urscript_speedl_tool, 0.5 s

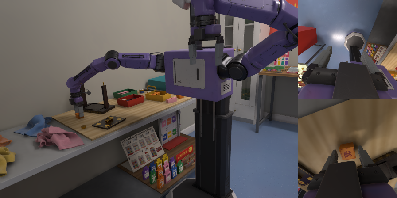R -513 469 1377, 1 100 0, -63 1 77, 66. L 196 100 778, 0 100 0, -69 0 72, 94. Base. Camera 510, -2 28 96, 100 8 0

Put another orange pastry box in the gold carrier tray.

speedl(in_tool([0.001, 0.000, -0.001, 0.00, 0.00, 0.00]), a=5) # right
rq_move(185) # right
speedl(in_tool([0.000, 0.000, 0.000, 0.00, 0.00, 0.00]), a=5) # left
rq_move(0) # left
set_base([0.000, 0.000, 0.000])
